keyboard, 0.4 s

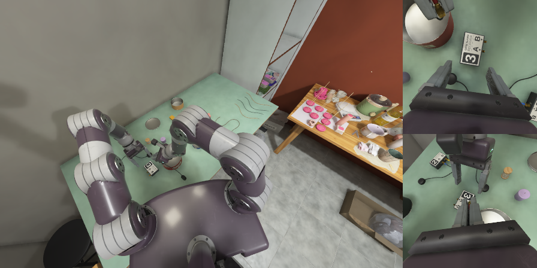R -262 710 318, -71 69 10, 15 0 99, 8. L -355 777 332, 29 92 -27, -68 1 -73, 80. Base. Camera 842, 0 83 56, 100 0 0

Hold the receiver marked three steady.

R> d1 w1 x8 L> d1 w1
